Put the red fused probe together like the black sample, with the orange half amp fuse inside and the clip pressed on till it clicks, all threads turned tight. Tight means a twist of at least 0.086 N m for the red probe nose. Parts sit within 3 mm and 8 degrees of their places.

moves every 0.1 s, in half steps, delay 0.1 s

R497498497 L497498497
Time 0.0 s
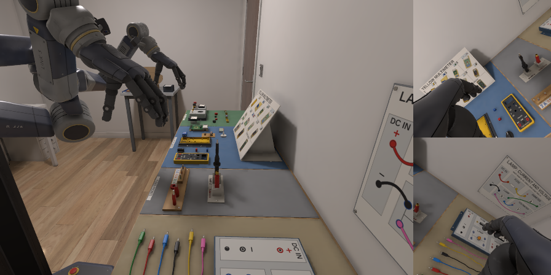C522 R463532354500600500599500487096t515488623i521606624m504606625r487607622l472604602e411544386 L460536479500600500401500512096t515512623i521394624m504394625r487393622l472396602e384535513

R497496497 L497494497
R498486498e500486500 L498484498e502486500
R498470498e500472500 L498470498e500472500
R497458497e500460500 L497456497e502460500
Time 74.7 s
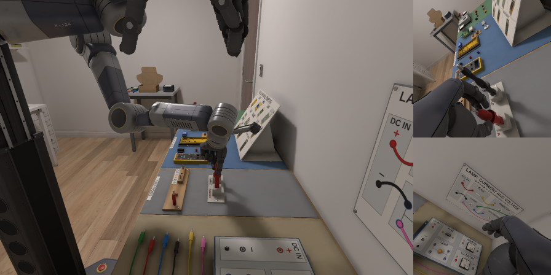C522 R491499315500600500599500487096t515488623i521606624m504606625r487607622l472604602e452479382 L508594409500600500521500402021t515471624i524435625m506435625r490460566l478461560e440549409

L498498502
Lm500501500
L498498500500502500500t500496500i500504500m500505500
L498500500500504500500m500505500
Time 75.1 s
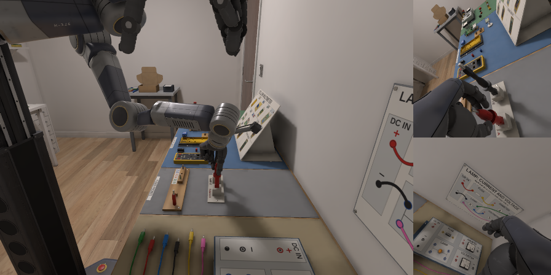C522 R491499315500600500599500487096t515488623i521606624m504606625r487607622l472604602e452479382 L508594409500600500522500403021t515471624i524435625m506435625r490460566l478461560e441548409

L498500502500510500500t500496500i499504500
L498498502500520500500t501497499i499501500m500502499l501500499
L498498502500538500500t501493498i499503499m500504498r500500497l501500497
L498498502500560500500
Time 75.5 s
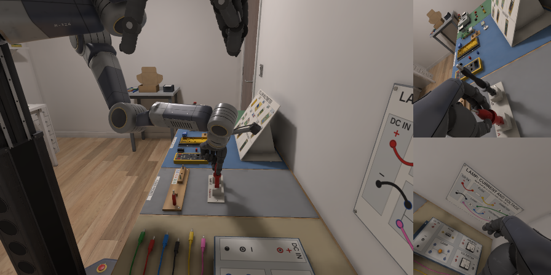C522 R491499315500600500599500487096t515488623i521606624m504606625r487607622l472604602e452479382 L508594409500600500514500401013t515467624i524439625m506439625r490460566l479461560e439550410

L496500501500580500500r500500497l501500497
L496500501500598498500i500503499r500500497l501500497
L498500502498608500500t499494498
L498498502500610500500t499493498i499504499r500500497l500500498
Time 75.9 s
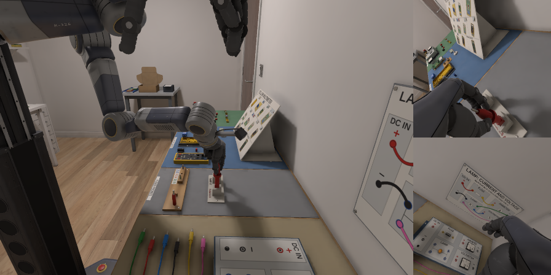C522 R491499315500600500599500487096t515488623i521606624m504606625r487607622l472604602e452479382 L508594409500600500458500409011t516466624i523439625m507441625r490460562l479461556e428560419

L498498502500610498500t499492498m500503499r500500497l500500498
L498500502500610500500t499491498i499505499
L498498502500606500500m499504499r499499498l500499498
L499498504498602498500i500506498
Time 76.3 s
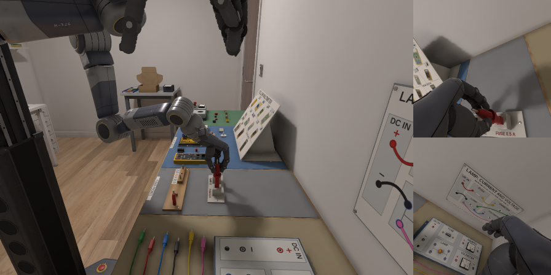C522 R491499315500600500599500487096t515488623i521606624m504606625r487607622l472604602e452479382 L508594409499600500405499470011t516465624i523439625m507441625r491460559l479461553e415566434

L500500502498602498500e503504531
L500500502500600500500t499493498i499505499m500503499r500499499l500499499e528500531
L499500504500602500500t499495498i499503499
L500500502500606500500m501502499r500499499
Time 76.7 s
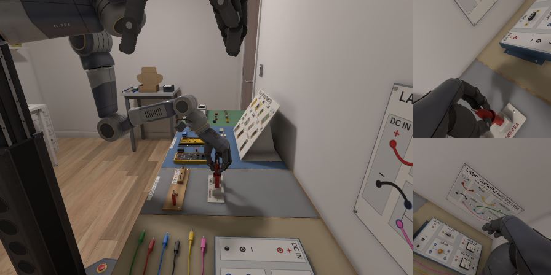C522 R491499315500600500599500487096t515488623i521606624m504606625r487607622l472604602e452480382 L508594409500600500410500543010t515465624i524440625m506441625r490459557l479460552e415567441

L500500500500610500500t499497499i500502499m501501499r500499500l500499500e583480512
L500500500500612500500t499495498
L500500502500612500500t499491498i499504499m500503499
L500498500500610500500t499491497
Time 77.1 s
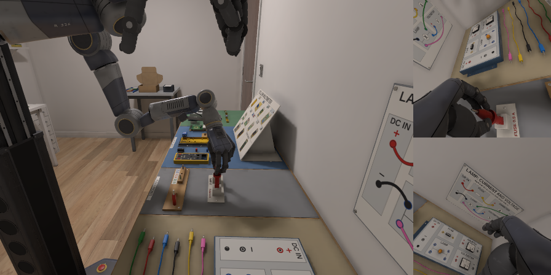C522 R491499315500600500599500487096t515488623i521606624m504606625r487607622l472604602e452479382 L508594410500600501470500595011t515466624i524440625m507441625r490458557l478458551e431563444

L500498500500610500500m500504499r500499499
L498500498500610500500i499505498
L498500498500604500500
L498498500500586500500
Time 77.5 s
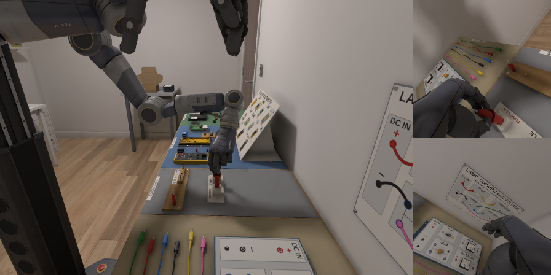C522 R491499315500600500599500487096t515488623i521606624m504606625r487607622l472604602e452479382 L509594410500600500550500587010t515465623i524440625m507441625r490457556l478458551e452551445

L498498500500560500500
L498498500500530500500
L498498500500510500500
hold
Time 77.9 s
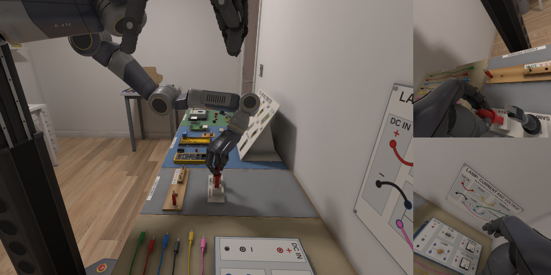C522 R491499315500600500599500487096t515488623i521606624m504606625r487607622l472604602e452479382 L509594409500600500584500555010t515465623i524440625m507441625r490457556l478458551e461542442

hold
L498498502500496500500t499495499i499503499m500503499
L498498500500490500500t500499500i500501500m500501500
L496500499500476500500t500501500i500499500m500499500
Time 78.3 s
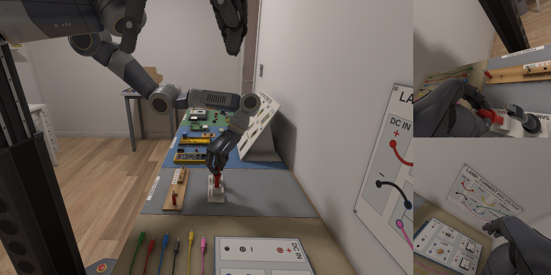C522 R491499315500600500599500487096t515488623i521606624m504606625r487607622l472604602e452479382 L509594410500600500584500555010t515465624i524440625m507441625r490457556l478458551e461542442

L496500501500458500500t500502500i500497500m500497500
L496498501500426500500t500502500i500497500m500497500
L496498501500398500500
L496500501500386500500t500502500m500497500r500501502l500501501
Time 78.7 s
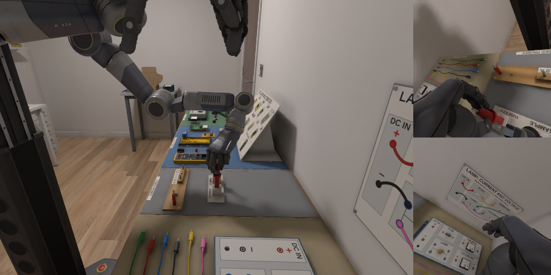C522 R491499315500600500599500487096t515488623i521606624m504606625r487607622l472604602e452479382 L509594409500600500561500579015t515468624i524437625m507438625r490457556l478458551e455549444

L496500501500384500500t500502500r500500504l500500503
L496498499500384500500t500502500i500499500r500501503l500501504
L497496497500386500500r500503504
L497498497500388500500r500503504l501503504
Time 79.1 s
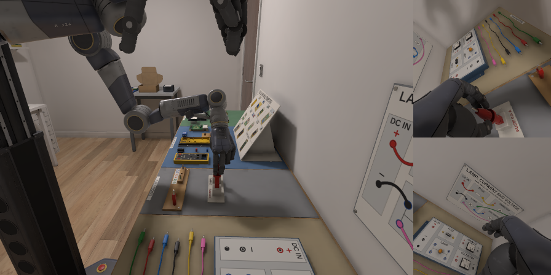C522 R491499315500600500599500487096t515488623i521606624m504606625r487607622l472604602e452479382 L508595410500600500479500598019t515470624i524436625m507435625r490458559l478459554e433562444

L497498497500390500500t500501500l501502503
L497498497500394500500r500500502l501501503e438512486
L498498498500398500500r500500502e458506478
L498498498502398500500e478500470
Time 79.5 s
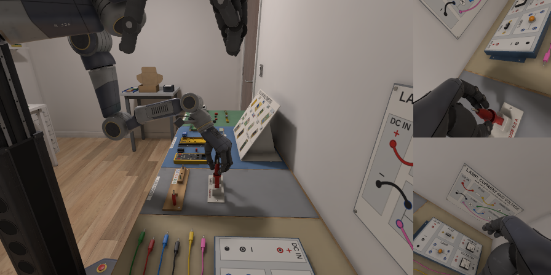C522 R491499315500600500599500487096t515488623i521606624m504606625r487607622l472604602e452479382 L508594410499600499414500550021t515471624i524436625m507435625r490461564l479461558e415567442

L499498496502396500500r500500502e498496463
L499500494502392500500r500499501l500500501
L499502496502388500500
L498500498502384500500
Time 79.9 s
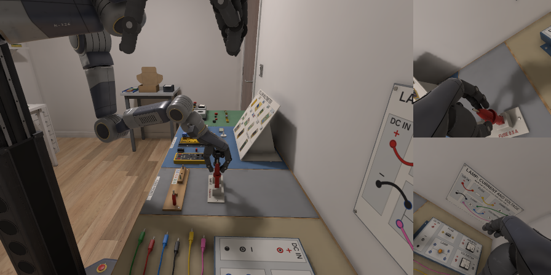C522 R491499315500600500599500487096t515488623i521606624m504606625r487607622l472604602e452479382 L508594410500600499403500475021t515471624i524436625m507435625r490460566l479461559e414567435

L499498496500382502500
L499498496500382502500
L498498498502384502500
L497496497502394502500
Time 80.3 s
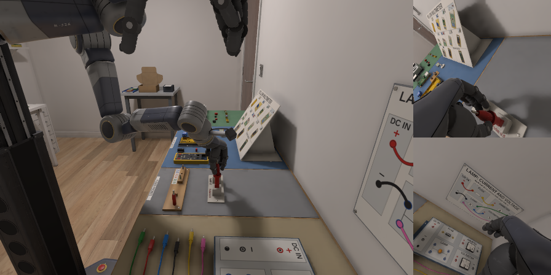C522 R491499315500600500599500487096t515488623i521606624m504606625r487607622l472604602e452479382 L509595410501600499457499410021t515471624i524436625m507435625r490460566l479461560e427560420

L497496497502414502500
L498496500500442500500
L498496502500474500500
hold
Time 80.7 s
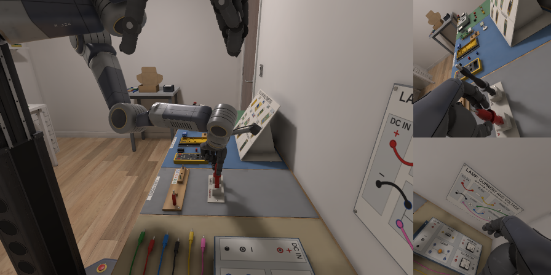C522 R491499315500600500599500487096t515488623i521606624m504606625r487607622l472604602e452479382 L509594409500600500519500402021t515471624i524436625m507435625r490460566l479461560e440549409

hold
hold
L498500500500502500500t500496500i500504500m500505500
L498500500500506500500
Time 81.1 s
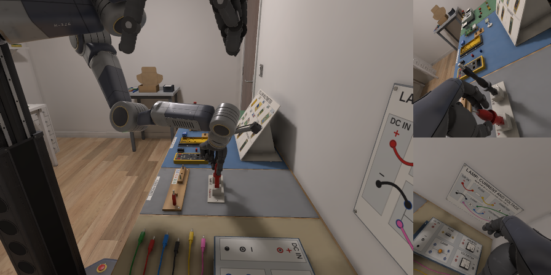C522 R491499315500600500599500487096t515488623i521606624m504606625r487607622l472604602e452479382 L508594409500600500522500402021t515471624i524436625m507435625r490460566l479461560e441548409

L498500502500514500500i500504500
L498498502500526500500i499500500e481514504
L498498502500546500500t501495499i499502500m500503499r500500499l500499498
L498500500500566500500t501492498i499503499m499504498r500500497l501500497
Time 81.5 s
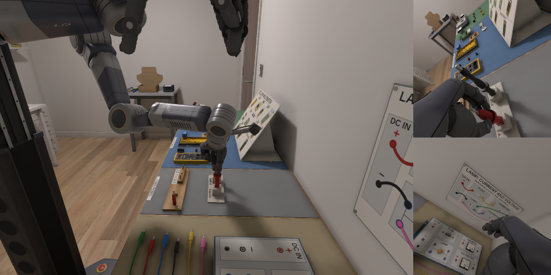C522 R491499315500600500599500487096t515488623i521606624m504606625r487607622l472604602e452479382 L508594409500600500511500401014t515468624i524439625m507440625r490460566l479461560e438550410

L498500502500588500500t500496499i500502499m500502499l501500497
L498500502498604500500t499495499i500503499m500503499r500500497l501500497
L496500501498610500500t499494498i500504499m500503499r500500497
L496500501500610498500t499493498m500504499l500500498
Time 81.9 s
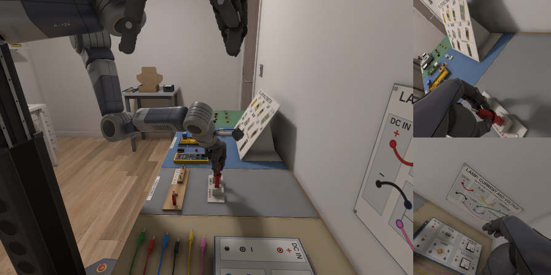C522 R491499315500600500599500487096t515488623i521606624m504606625r487607622l472604602e452479382 L508594409499600500451499413011t516466624i523439625m506441625r491460563l479461556e426561420

L498500502500610498500t500491498i499505499r500500497l500500498
L498498502500610500500t500491497m500504498l500500498
L500498502500606500500r499499497l500499498
L500500502500602498500t499493498m500503499l500499498e492506535
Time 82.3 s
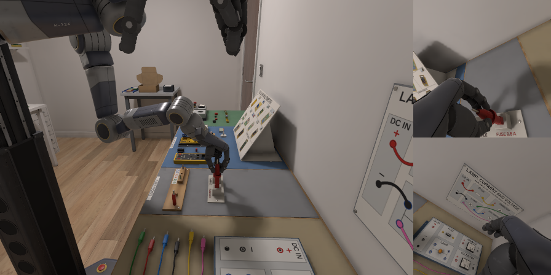C522 R491499315500600500599500487096t515488623i521606624m504606625r487607622l472604602e452479382 L508594409499600500403499478010t516466624i524440625m506441625r491460559l479461554e414567435

L500500502498600498500e513502534
L498500502498600500500t499492498r500499499l500499499e533496528
L498500502500604500500
L500500502500608500500t500493498i500503499r500499499l500499499
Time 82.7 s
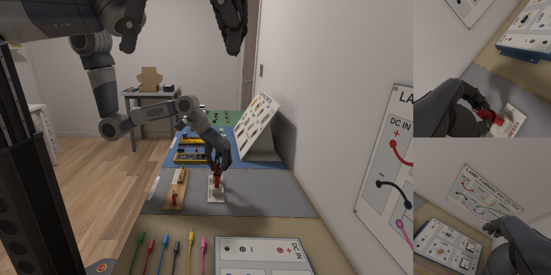C522 R491499315500600500599500487096t515488623i521606624m504606625r487607622l472604602e452479382 L508594409500600500414500550011t515466624i523440625m507441625r490459557l479459552e416567442

L500500500500610500500t499495499m500502499r500498499
L500500500500612500500t499496499i500502499r500499500l500500501
L498500500500612500500t499497499r500500501
L498498500500610500500m500501500r500501502l501501502
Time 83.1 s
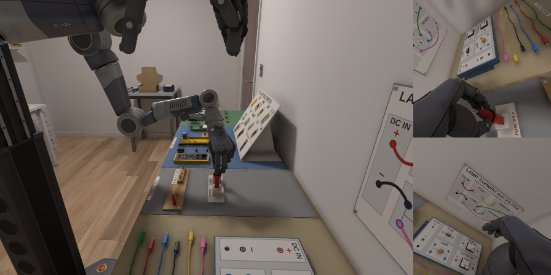C522 R491499315500600500599500487096t515488623i521606624m504606625r487607622l472604602e452479382 L509595410500600500478500597011t515466624i524440625m507441625r490457556l478459551e433562444

L498498500500610500500
L498500500500610500500t500494498i499503499m500502499
L498498500500598500500t500493498i499504499m500503499r500499499l500499499
L498498500500576500500t500492498i499505499m500504499
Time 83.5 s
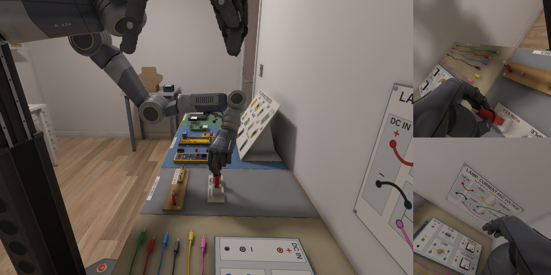C522 R491499315500600500599500487096t515488623i521606624m504606625r487607622l472604602e452479382 L509595409500600500557500582011t515466624i524440625m507441625r490458558l479460553e454550444

L498498500500548500500t500491497i499506498r500499498
L498498502500520500500m499504498l500500499
Lt500493498i499505499m499503499
Lt500494498i499504499m500502499
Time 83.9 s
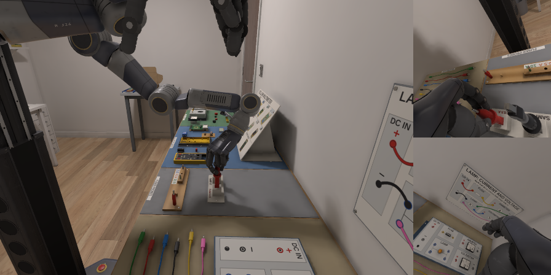C522 R491499315500600500599500487096t515488623i521606624m504606625r487607622l472604602e452479382 L509594409500600500584501554010t515466624i524440625m506442625r490457557l478459552e461542441

hold
Lt500494499
Lt500497500i500502500m500501500
L496500499500496498500t500499500i500499500m499500500
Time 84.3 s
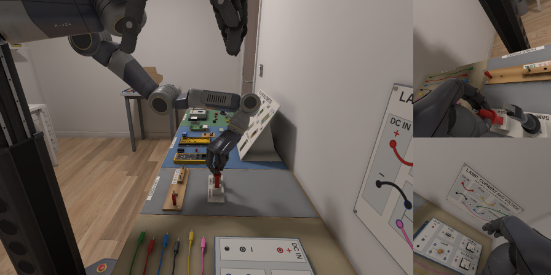C522 R491499315500600500599500487096t515488623i521606624m504606625r487607622l472604602e452479382 L509594410500600500584501554010t515466624i524440625m506442625r490457556l478459551e461542442

L496500499500482500500t500501500i500498500m499498500
L498500500500466500500t500503500i500497500m500497500
L498500500500440500500t500503500i500497500m500496500
L496500501500408500500
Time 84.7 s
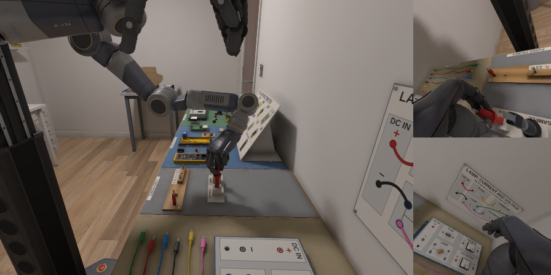C522 R491499315500600500599500487096t515488623i521606624m504606625r487607622l472604602e452479382 L509595409500600500576500565014t515468624i524438626m506440625r490457556l478459551e459545443

L496498501500390500500i500498500m500497500r500501504l501502502
L496498501500384500500t500501500l501502505
L496498499500384500500r500503504l501502505
L496498499500384500500r500503504l500500502
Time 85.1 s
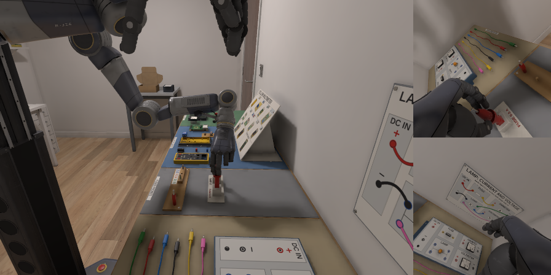C522 R491499315500600500599500487096t515488623i521606624m504606625r487607622l472604602e452479382 L509595410500600500509500600020t515470624i524435626m506436625r490458559l479460554e441558444

L496498499500386500500l500500502
L497498497500388500500r500500502
L497498495500392500500r500500502l500500502
L499498496500396498500l500500502e452508485
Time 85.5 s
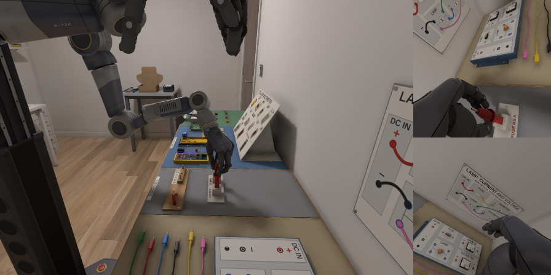C522 R491499315500600500599500487096t515488623i521606624m504606625r487607622l472604602e452479382 L508595410499600500431500572020t514471624i524435626m506435625r490461563l479461557e420566443

L499498496500398498500r500499501e471504473
L499498496500398500500r500499501e490498463
L499500496502396502500l500500501
L497500495502390502500
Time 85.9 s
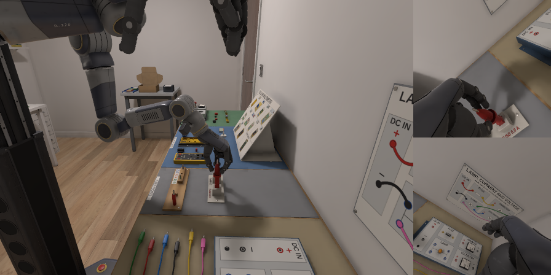C522 R491499315500600500599500487096t515488623i521606624m504606625r487607622l472604602e452479382 L508594410500600499400500503020t514471624i524435626m506435625r491460565l478461559e412567438

L499500496502386500500
L499500496502384500500e561470419
L499498496502382502500
L497498495500382502500r500500501
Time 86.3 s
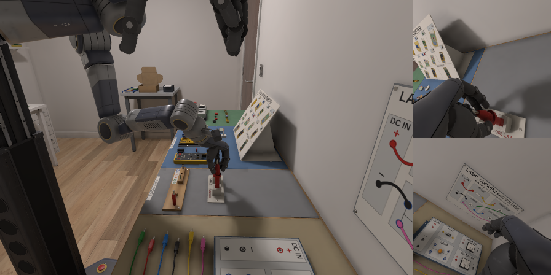C522 R491499315500600500599500487096t515488623i521606624m504606625r487607622l472604602e452479382 L509595410501600499431500427020t514471624i524435626m506435625r491460565l478461560e421563426

L498496498502388502500
L498496498502406502500
L498496500500430500500
L496498499500462500500
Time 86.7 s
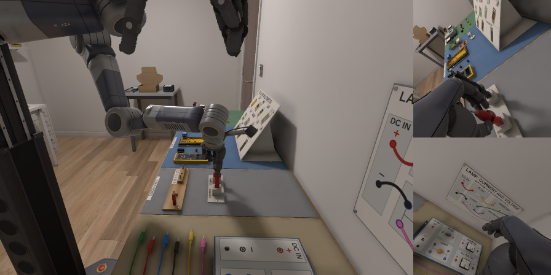C522 R491499315500600500599500487096t515488623i521606624m504606625r487607622l472604602e452479382 L509595409500600500505500400020t514471624i524435626m506435625r491460566l478461560e437551410

hold
L496498501500498500500
hold
hold
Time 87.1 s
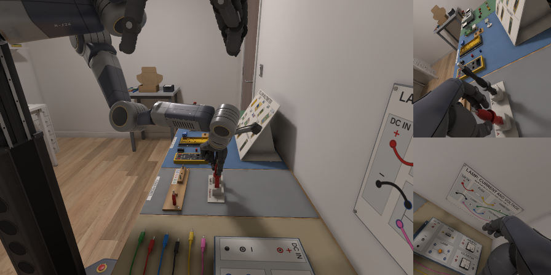C522 R491499315500600500599500487096t515488623i521606624m504606625r487607622l472604602e452479382 L509594409500600500522500403020t514471624i524435626m506435625r491460566l478461560e441548408

L500500500500502500500t501497500i500504500m500503500
L500500500500506500500t501496499i500503499m500502499r500500499
L498498502500514500500t500497500i500503500m500503500r499500500
L496498501500526500500t500497499i500502499m500502499
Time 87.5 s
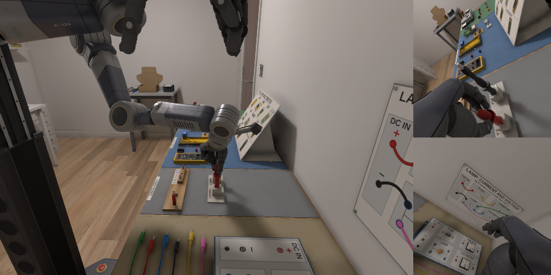C522 R491499315500600500599500487096t515488623i521606624m504606625r487607622l472604602e452479382 L509595409500600500521500402016t515468624i524438625m506437625r491460566l478461560e441548408

L496498501500548500500t500500501i500501500m500501500
L498498500498568500500t500498500i500501500m500501500
L498500502498588500500t500494498i499503499m500503499r500500497l501500497
L498500502500604500500
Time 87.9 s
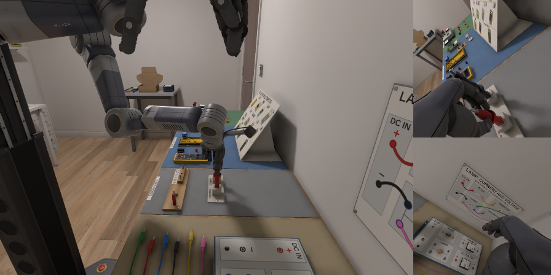C522 R491499315500600500599500487096t515488623i521606624m504606625r487607622l472604602e452479382 L509594409500600500487499401013t515467624i524439625m506439625r490460566l478461560e433555413

L496500501500612500500m500503499r500500497
L498498502500612498500t500493498i500503499m500504499r500500497l501499497
L498498502500610498500t500491498i500504499
L497498503500608500500r500500497l501499498
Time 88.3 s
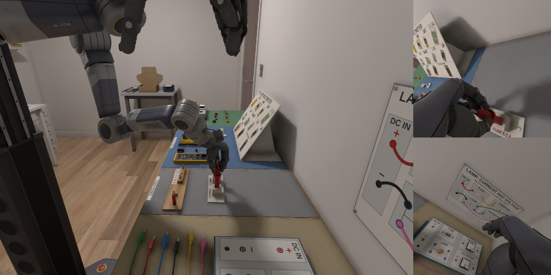C522 R491499315500600500599500487096t515488623i521606624m504606625r487607622l472604602e452479382 L508595409500600500419499441010t516466623i523440625m506440625r490460562l479461556e419565429

L498500502500604500500t499492498r500499497l500500498
L500500502498600498500t497495498i499503499l500500498
L500500502498598498500t496497499i499502500m500501499r500499498e511502525
L500500502500598500500t496499499i500501500m501500500r500498499l500499499
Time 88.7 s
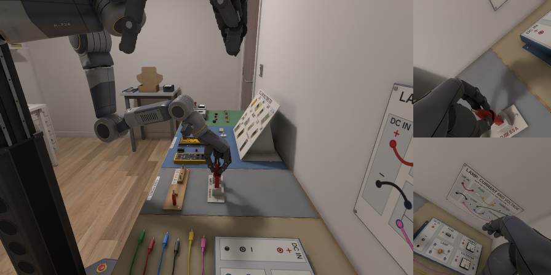C522 R491499315500600500599500487096t515488623i521606624m504606625r487607622l472604602e452479382 L508595409499600500401500516009t518465624i524441625m506441625r490460559l479460553e412567438

L500500502500594500500t496500500m501499500r500499501l500500501
L500498500498580500500i500501500r500500502l500500502
L498498500498558500500t498499500m500499501r500500503l501501503
L498498500500530500500r500500503
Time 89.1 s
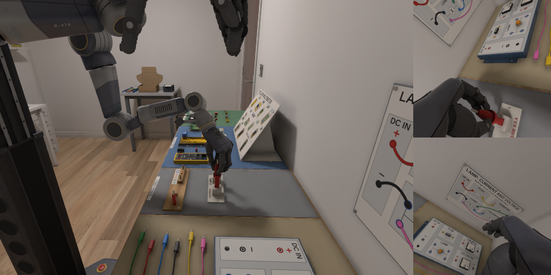C522 R491499315500600500599500487096t515488623i521606624m504606625r487607622l472604602e452479382 L508595410500600500432500574012t515467624i524440625m506440624r490459559l478460554e420566440

Lt500499500l501501502
L496500499500502500500r500501502
Li500500499l500500501
Ll500500501
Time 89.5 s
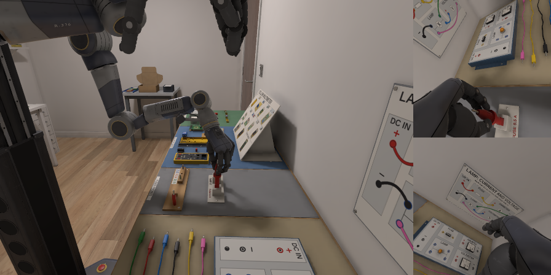C522 R491499315500600500599500487096t515488623i521606624m504606625r487607622l472604602e452479382 L508594409500600500443500582013t515467624i524440625m506439625r490459562l479461556e423565439

Lt500496499i500501500m500501499r500500501
Lt501492497i499504499m500503498r500499499l500500499
L498498500500504500500t501491497i499505499m500504498r500500497l500500498
L498498500500508500500t501490497i499506498m500505498r500500497
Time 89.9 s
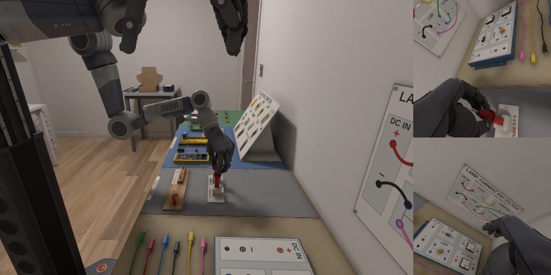C522 R491499315500600500599500487096t515488623i521606624m504606625r487607622l472604602e452479382 L508595410500600499443500582010t515465624i524440625m506440625r490459563l479461557e423565439

L500498500500518500500t501488496i499507498m500506498r500500497l501499498
L500498500500536498500t501487496r500500497l501499498
L498500500500552498500l501499498
L498498500500562500500t500486496i498507498r500499498l500499498
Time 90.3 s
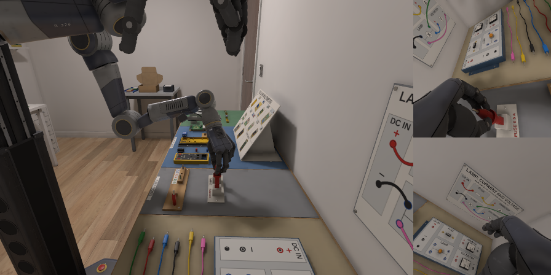C522 R491499315500600500599500487096t515488623i521606624m504606625r487607622l472604602e452479382 L509595410500600500461500592009t517465624i524441625m506441624r490459559l479460554e427564440

L498498500500564500500t498485495i498508497m499505498
L498500500500566500500t497486495r499499498l500499498
L498498500500566500500m500504499r499499498
L498498500500566500500m501502499l500499499
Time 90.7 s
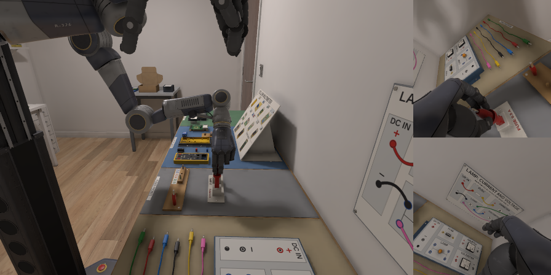C522 R491499315500600500599500487096t515488623i521606624m504606625r487607622l472604602e452479382 L509595410500600500509500600008t518464624i523440625m505443624r490458557l479459551e439560440

L498498500500566500500t495486495i499510497m501503499r500499499
L496500499500566500500t495484494i499512496m500504498
L496500499500560500500t495482493
L496498501502550500500t494482493i497513495m500504498
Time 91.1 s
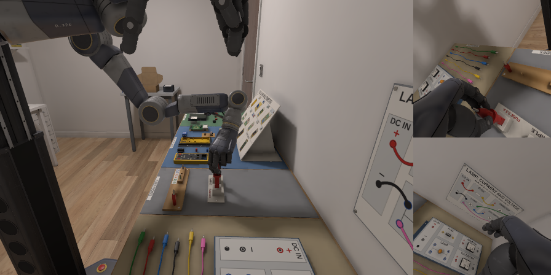C522 R491499315500600500599500487096t515488623i521606624m504606625r487607622l472604602e452479382 L509595409500600499554501584007t519464624i524440625m506444624r490457556l478458551e451552441

L496498501502534500500t494483493
L496498501500516500500t493484493
hold
hold
